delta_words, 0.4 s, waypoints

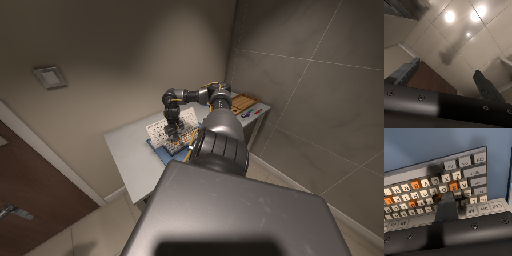R -104 571 583, 0 100 0, -77 0 -64, 0. L -567 501 87, 0 100 0, -28 0 -96, 110. Head -74 39. Camera 618, 0 63 78, 100 0 0

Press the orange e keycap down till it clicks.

R up 14 tipaway 0 L left 1 away 2 tipaway 0
